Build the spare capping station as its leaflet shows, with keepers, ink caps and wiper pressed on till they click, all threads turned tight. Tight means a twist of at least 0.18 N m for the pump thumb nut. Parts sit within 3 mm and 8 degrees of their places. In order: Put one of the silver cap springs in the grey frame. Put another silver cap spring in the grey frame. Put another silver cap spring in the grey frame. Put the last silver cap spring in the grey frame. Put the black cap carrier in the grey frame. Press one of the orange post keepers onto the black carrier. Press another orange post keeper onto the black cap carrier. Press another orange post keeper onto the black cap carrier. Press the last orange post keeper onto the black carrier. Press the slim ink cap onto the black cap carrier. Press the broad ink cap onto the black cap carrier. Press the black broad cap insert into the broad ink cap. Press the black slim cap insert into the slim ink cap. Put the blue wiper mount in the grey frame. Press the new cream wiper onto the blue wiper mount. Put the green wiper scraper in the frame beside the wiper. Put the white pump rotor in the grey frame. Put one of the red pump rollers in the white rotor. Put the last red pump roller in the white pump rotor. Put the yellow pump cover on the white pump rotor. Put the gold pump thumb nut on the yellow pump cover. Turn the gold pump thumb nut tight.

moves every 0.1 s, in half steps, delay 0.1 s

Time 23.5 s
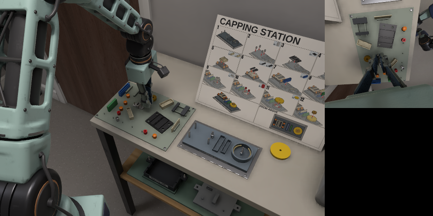C547 R477678425500600502464502407011e447545367

R567474440498486501500
R574490435500484500500
R575498432500482500500
R575500432498482499500
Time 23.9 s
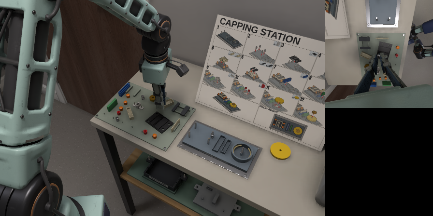C547 R491673412500600501475501403011e455541360

R574500433498482499500
R574500433498482499500
R571500437500484500500
R566500441500488500500
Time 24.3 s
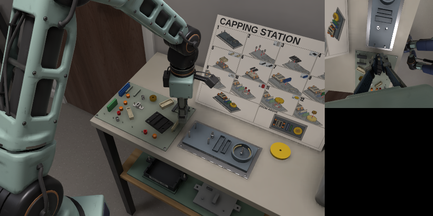C547 R508673398499600501488501401011e465541353

R558500448499490498500
R544500460499492498500
R533502470
R519508483500498500500
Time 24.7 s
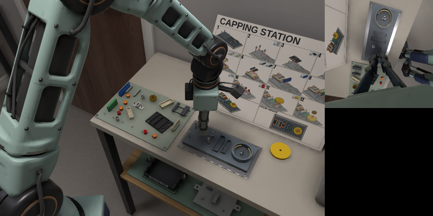C547 R520673387500600501495501400011e470541350

R505514495
R500514500
R499508502
hold
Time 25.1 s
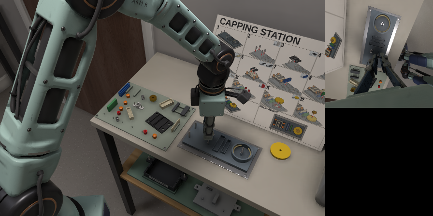C547 R521676386500600501496501400011e471542350

R500500500
hold
R500500500
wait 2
R500504500
R500508500
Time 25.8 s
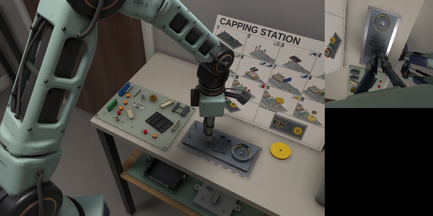C547 R521676386500600501496501400011e472542351

R500508500
R501506498
R501504498
R500502500
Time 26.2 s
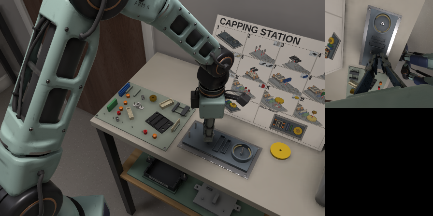C547 R521677386500600501496501400011e472543351

hold
hold
R500510500
R500520500
R500522500
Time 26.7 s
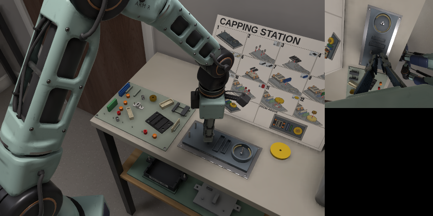C547 R521679386500600501496501400011e473544352

R500518500
R500516500
R500514500
R500508500
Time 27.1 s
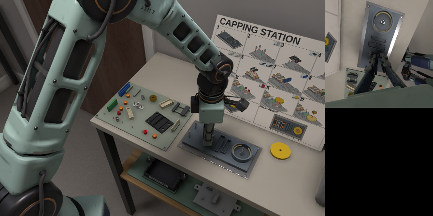C547 R521683386500600501496501400011e475546353

R500504500
hold
hold
hold
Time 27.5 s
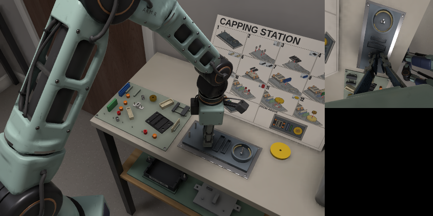C547 R521684386500600501496501400011e475546353

R500500500500500500510
R500500500500500500506
hold
hold
hold
